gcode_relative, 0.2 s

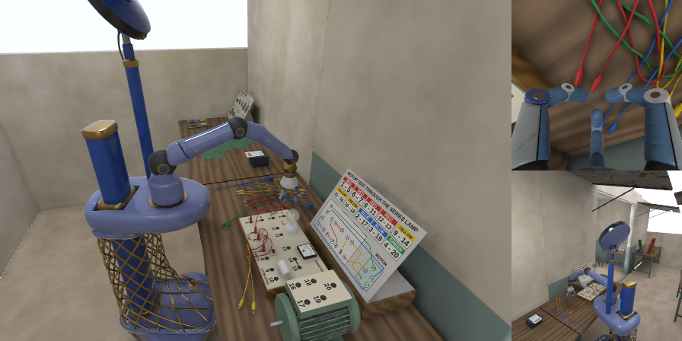R 603 225 45, -1 0 -100, 66 75 -1, 29, tips 0 -22 133, 19 11 133, -20 12 133. Base. Camera 472 -1036 909, -3 88 -48, 100 3 1

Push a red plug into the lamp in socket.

G91 G1 X-2.5 Y3.9 Z-13.7 A0.2 B-0.1 C1.8 S29.1
